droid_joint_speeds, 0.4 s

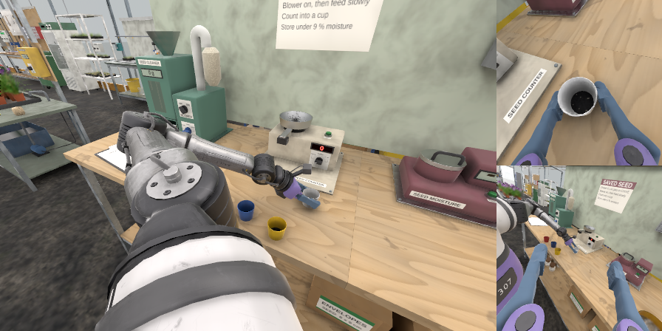R joints 44 19 -7 125 -79 81 -14, 373 -72 375, -1 99 -12, 100 1 1, 100. L joints 99 111 -126 120 -120 17 16, 407 499 37, 78 -12 -62, -15 -99 0, 49. Torso joints 261. Camera 66 85 490, 24 80 -55, 96 -29 0

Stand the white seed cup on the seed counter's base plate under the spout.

[0.00, 0.00, 0.00, 0.00, 0.00, 0.00, 0.00, 0.00, -0.28, 0.18, 0.42, -0.21, 0.96, 0.02, -0.84, 0.52, 0.000]
